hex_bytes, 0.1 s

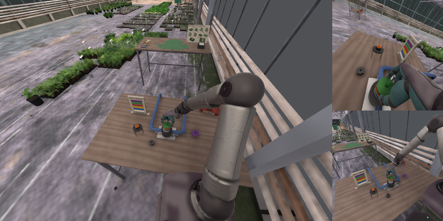R 5 655 447, -14 96 -24, -88 0 48, 33, tips 15 13 125, 15 77 126, 6 45 63, -10 43 56, -22 42 51. Base. Camera 777, 0 75 66, 100 0 0

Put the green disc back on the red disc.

80080080080080080099D7FE7DD8027FB822801800800800800800800800800800800800800
